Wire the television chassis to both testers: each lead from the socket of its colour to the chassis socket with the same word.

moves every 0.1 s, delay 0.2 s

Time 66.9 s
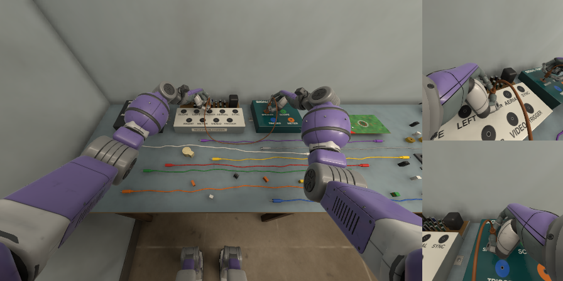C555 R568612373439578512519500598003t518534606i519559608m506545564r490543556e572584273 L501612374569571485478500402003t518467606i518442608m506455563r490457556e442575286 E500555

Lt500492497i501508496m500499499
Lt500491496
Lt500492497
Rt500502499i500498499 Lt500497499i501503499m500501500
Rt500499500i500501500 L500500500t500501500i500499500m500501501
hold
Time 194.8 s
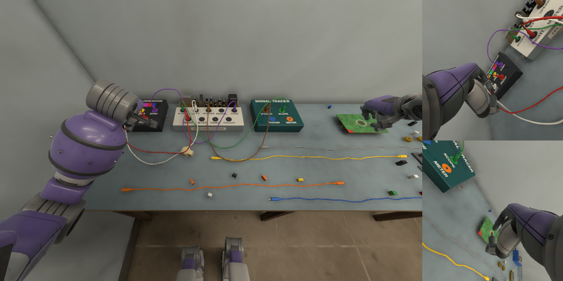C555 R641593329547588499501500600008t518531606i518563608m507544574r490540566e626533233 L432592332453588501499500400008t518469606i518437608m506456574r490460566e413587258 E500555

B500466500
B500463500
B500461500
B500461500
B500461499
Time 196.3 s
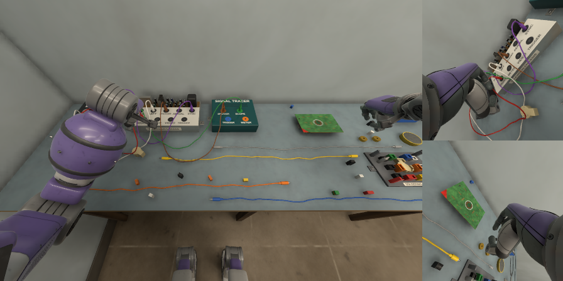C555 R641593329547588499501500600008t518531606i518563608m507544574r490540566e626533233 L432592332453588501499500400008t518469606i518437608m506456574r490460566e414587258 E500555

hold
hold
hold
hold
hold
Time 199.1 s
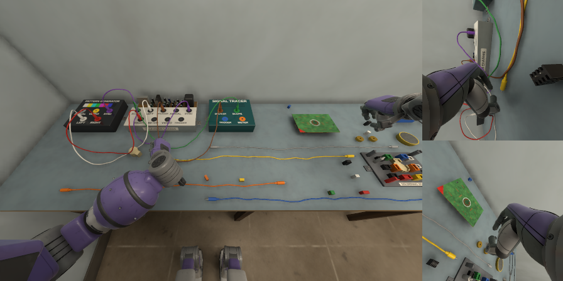C555 R641593329547588499501500600008t518531606i518563608m507544574r490540566e626533233 L443625318427567514482500402008t518469606i518437608m506456574r490460566e415595240 E500555

L511517499500501500500
L516509499
L514504499
L508503500
L503502500
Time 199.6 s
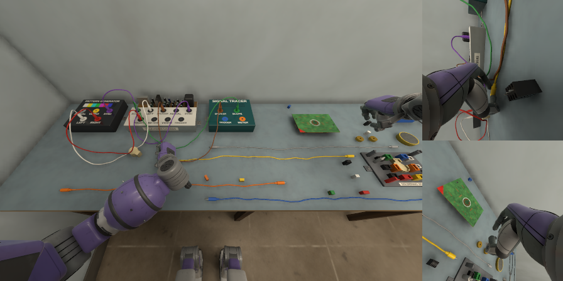C555 R641593329547588499501500600008t518531606i518563608m507544574r490540566e626533233 L448631317427567514481500402008t518469606i518437608m506456574r490460566e419597240 E500555

hold
hold
Lt500496500i500505500
hold
Lt501496500
Li501505500
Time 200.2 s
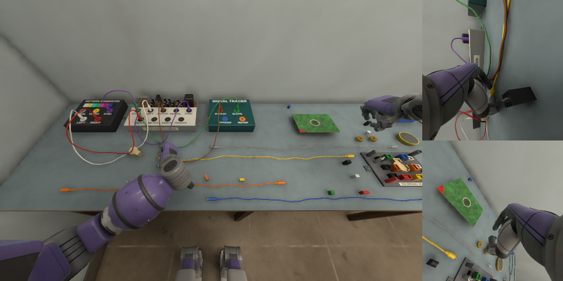C555 R641593329547588499501500600008t518531606i518563608m507544574r490540566e626533233 L449631318427567515481500402004t517467606i518439608m506456574r490460566e420597240 E500555

Lt501498500i501505500
Lt500501500
Lt500500498i500502498
Lt501496497i501505496m500500497r500500497
Lt502490495i502510495
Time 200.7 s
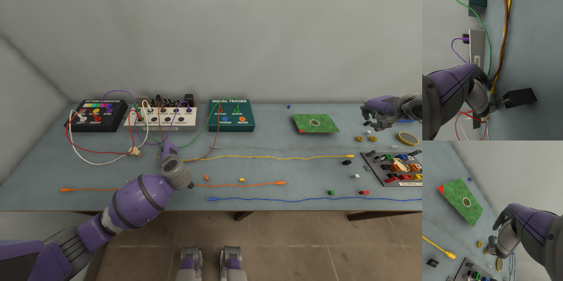C555 R641593329547588499501500600008t518531606i518563608m507544574r490540566e626533233 L449631318427567515481500402002t517466606i518442608m506456574r490460566e420597240 E500555

Lt501491496m500500497r500500497
Li501509496m500500497r500500497
Lt501491496m500500497r500500497
Lm500500497
Li502509496m500500497r500500497
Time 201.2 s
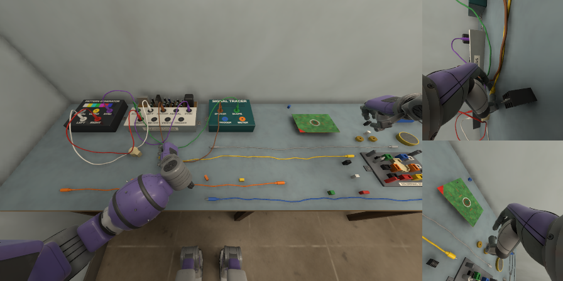C555 R641593329547588499501500600008t518531606i518563608m507544574r490540566e626533233 L449631318427567514481500402001t517466606i518443607m506456569r490460561e420597240 E500555

L499500499
L499496499m500500497r500499497
L502488500
L506476501t501491496i501508496m500500497
L509466501t501494497i500505497m500499498r500499499
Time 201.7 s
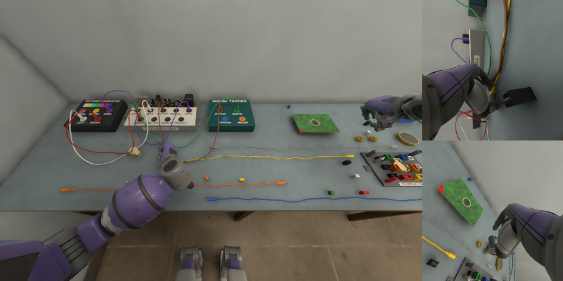C555 R641593329547588499501500600008t518531606i518563608m507544574r490540566e626533233 L449630317427567514481500402001t517466606i519443608m506456566r490459558e420597240 E500555

L509458501t501495498i500504498e506498516
L506454500r500498499e506497519
L503454500i501505498e511501514
L500466500t501493497i501506497e513504506
L500483500i501507496
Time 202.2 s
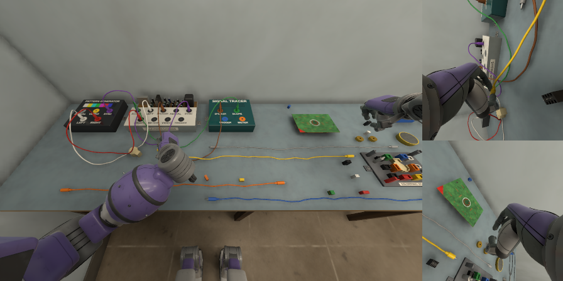C555 R641593329547588499501500600008t518531606i518563608m507544574r490540566e626533233 L452608317427567515480500402002t518466607i519443608m506455563r490457556e424597247 E500555

Lt501491496
Lt500495497i500505497m500500499
Lt500495498
Li501504498m500500501
Lm500500501
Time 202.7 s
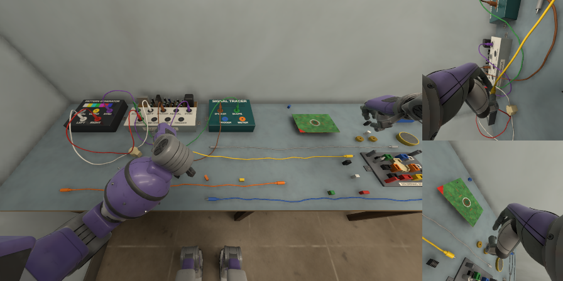C555 R641593329547588499501500600008t518531606i518563608m507544574r490540566e626533233 L452604317427567514481500402002t517466607i518443608m506455563r490457556e426598248 E500555

L501500500
hold
hold
hold
B500502500
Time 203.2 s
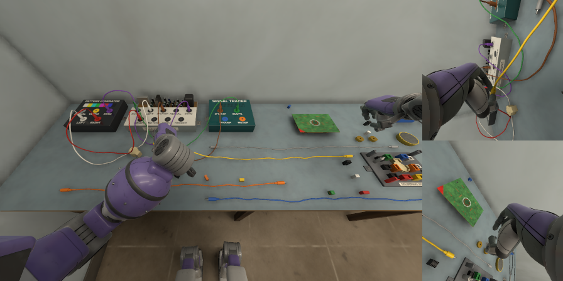C555 R641593329547588499501500600008t518531606i518563608m507544574r490540566e626533233 L453604318427567514481500402002t517466607i519443608m506455564r490457556e426598248 E500555

B500505500
B500510500
B500515500
B500521500
B500526500
B500530500
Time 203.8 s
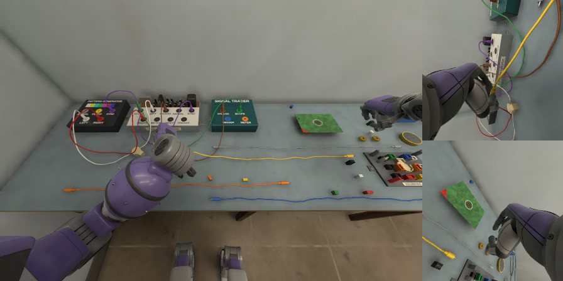C555 R641593329547588499501500600008t518531606i518563608m507544574r490540566e626533233 L452604317427567514481500402002t517466607i519443608m506455564r490457556e426598248 E500555

B500532500
B500534500
B501537500
B501539500
B500540500
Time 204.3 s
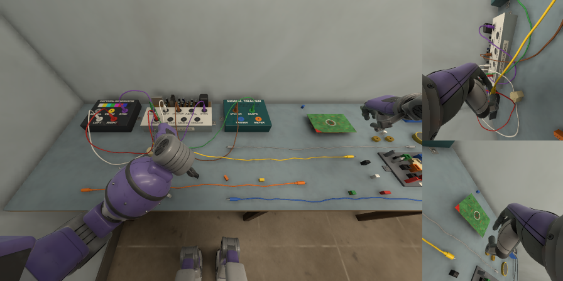C555 R641593329547588499501500600008t518531606i518563608m507544574r490540566e626533233 L452604318427567514481500402002t517466607i519443608m506455564r490457556e426598248 E500555

B500539500
B500538500
B500536500
B500533500
B500530500
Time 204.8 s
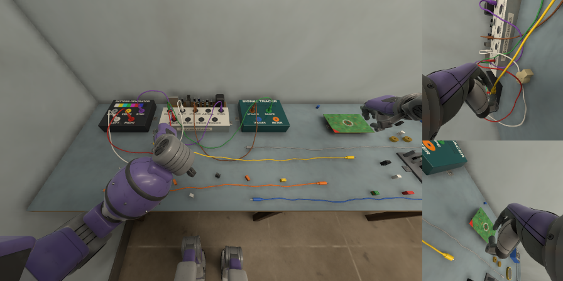C555 R641593329547588499501500600008t518531606i518563608m507544574r490540566e628533233 L453604317427567514481500402002t517466607i519443608m506455564r490457556e428598248 E500555

L500500500 B500525500
B500521500
B501516500
B501511500
B500506500
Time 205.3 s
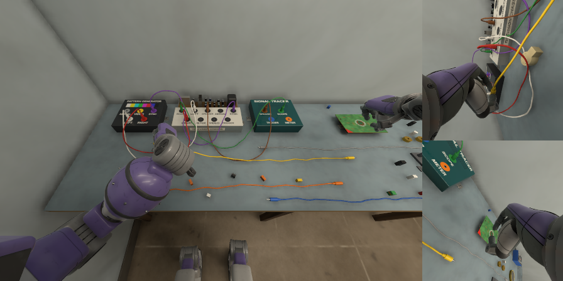C555 R641592329547588499501500600008t518531606i518563608m507544574r490540566e627533233 L453604318427567514481500402002t517466607i519443608m506455564r490457556e427598248 E500555

hold
hold
hold
hold
hold
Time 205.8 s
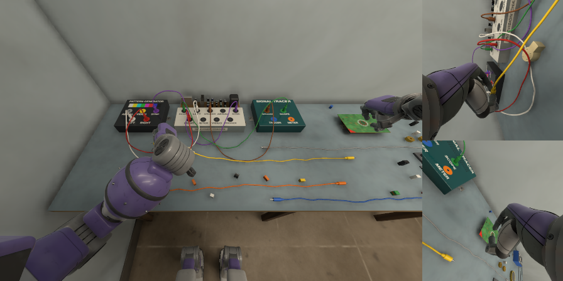C555 R641593329547588499501500600008t518531606i518563608m507544574r490540566e626533233 L453604318427567514481500402002t517466607i519443608m506455564r490457556e426598248 E500555

hold
hold
R502511495500500496500
R503522490500500492500
R503532485500499488500
R504535484500499487500
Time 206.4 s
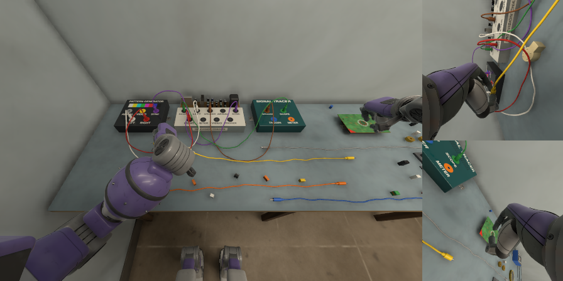C555 R642597327551586499501500600008t518531606i518563608m507544574r490540566e626533232 L453604318427567514481500402002t517466607i519443608m506455564r490457556e426598248 E500555

R505538483500499486500
R505538484501499486500
R504537484501499486500
R504536484500499487500
R504530486500499489500
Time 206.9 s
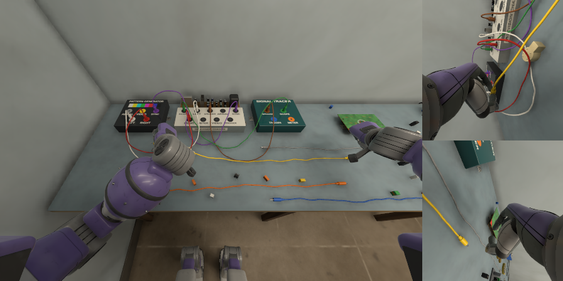C555 R645617318572570501500500600008t518531606i518563608m507544574r490540566e625540232 L453604318427567514481500402002t517466607i519443608m506455564r490457556e426598248 E500555

R504524489500500491500
R502512495500500495500
R501505498
hold
hold
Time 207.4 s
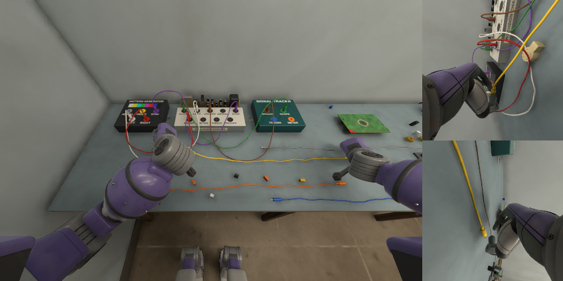C555 R646625315579562501499500600008t518531606i518563608m507544574r490540566e624547232 L453604318427567514481500402002t517466607i519443608m506455564r490457556e426598248 E500555

R500507501
R500515501
R500518500
R500514500500500499500
R500508500
hold
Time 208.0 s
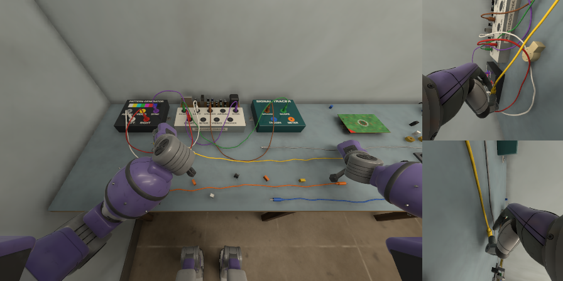C555 R646630315579562501499500600008t518531606i518563608m507544574r490540566e622552233 L453604318427567514481500402002t517466607i519443608m506455564r490457556e426598248 E500555

hold
Rt501502500i500497500
Rt501505500i501495500
hold
Ri501495500
Ri500495500
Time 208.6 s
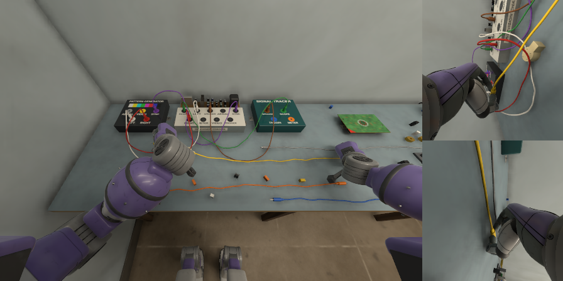C555 R646631315579561501499500600004t517534606i518560608m507544574r490540566e622553233 L453604318427567514481500402002t517466607i519443608m506455564r490457556e426598248 E500555

Rt500497500i500495500
Rt500500499i500498499r500500499
Rt501504497i501495496m500500497r500500497
Rt501509495i501493495
Rt501508496m500500497r500500497
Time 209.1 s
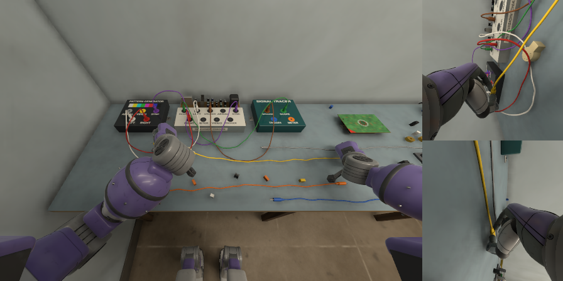C555 R647631315579561501499500600002t517534605i518558607m507544572r490540564e622553233 L453604318427567514481500402002t517466607i519443608m506455564r490457556e426598248 E500555

Rt501508497i502492497m500500497r500500497
Rm500500497
R500501499i502491496m500500497r500500497
R500499499t501509496m500500497r500501497
R500494499
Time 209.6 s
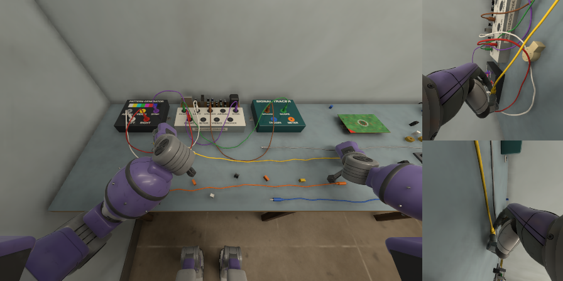C555 R647630315579561501499500600001t518535606i519558608m507544568r490540560e622553233 L453604318427567514481500402002t517466607i519443608m506455564r490457556e426598248 E500555

R500482499m500500497r500501497
R500471500t500506498i500493497m500500497r500501498
R497464499t500503499i500496498 L497501499
R493462498m500501498r500502499 L493502498e498502490
R485468495t501504498 L484504495e495503481
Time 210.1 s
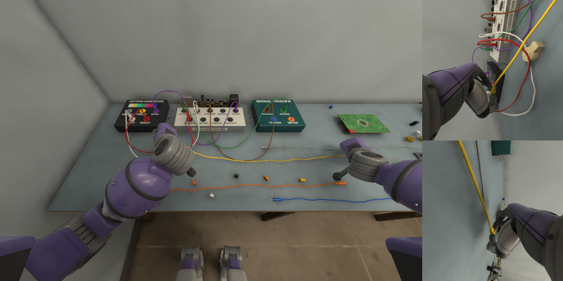C555 R646620315579561501499500600001t517535606i518557608m507544564r490542557e624544232 L452604317427567514481500402002t517466607i519443608m506455564r490457556e426598248 E500555

R478474494 L478506493e487501477
R474482492t501505498i501495497 L474508492
R476487493500500500500t500504498i500496498 L475507493
R484494495t500505497i500495497 L484505495
Rt500504498i500496498
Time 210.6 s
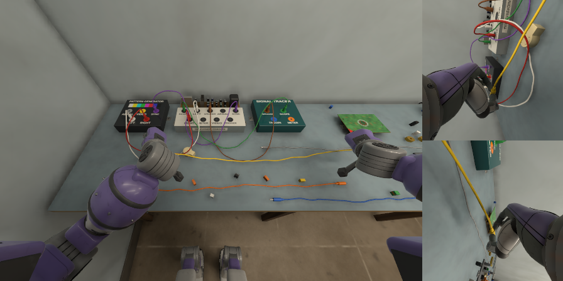C555 R635608311579561501499500600002t518535606i518557608m507545563r490543556e626536230 L441607314427567514481500402001t517466607i519443608m506455564r490457556e419597238 E500555

Ri501496498
hold
Rm500500501
hold
hold
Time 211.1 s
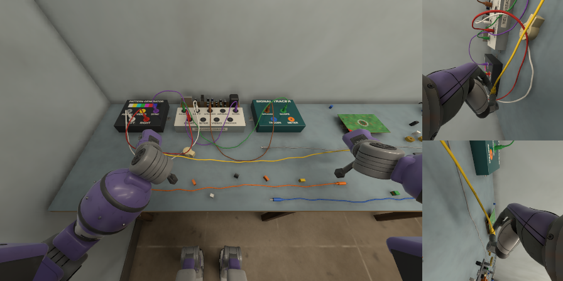C555 R634607311579561501499500600002t518535606i519557608m507545563r490543556e626536230 L440607314427567514481500402001t517466607i519443608m506455564r490457556e417597237 E500555

R488495507501503504500 L490495506500498496500
R475489513502506509500 L480489512500496492500
R463483519502509513500 L470484519500495488500t500494497i501505498
R457481523503511515500e492527521 L466481522500494486500t500495497
R453479525503512516500 L463479523501493485500r500501501
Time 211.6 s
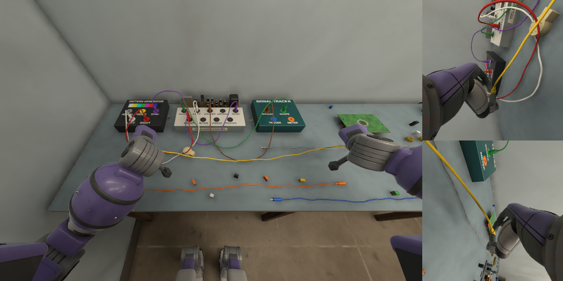C555 R623603317570571496508498600002t518535606i519557608m507545564r490543556e625541233 L432603319435575510486502401001t517466607i519443608m506455564r490457556e415595238 E500555

R453480525503511516500 L463480523501493485500t501494497i501505497
R452482524503510516500 L462481524501493485500t501495498
R452485523503509515500 L462484524500493485500t501494497i500505497m500500499r500500499
R452488524502506515500 L463488523500493486500t501495498i500504498
R452492524502504515500 L464493523501493486500
